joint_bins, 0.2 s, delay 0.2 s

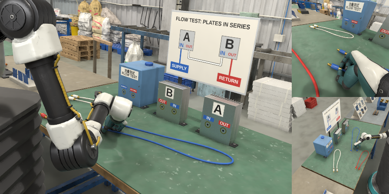R joints -5 19 106 37 -56 20, 442 -238 817, 7 50 -86, 99 -15 0, 0, tips 18 35 106, 19 55 108, 6 44 66, -10 40 59, -21 39 54. Torso joints 399. Base. Camera -581 -549 1347, 94 14 -33, 17 -98 7

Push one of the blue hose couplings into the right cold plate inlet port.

131 131 138 116 121 154 0 128 128 128 128 128 128 128 129 127 128 128 128 128 128 128 128 128 128 128
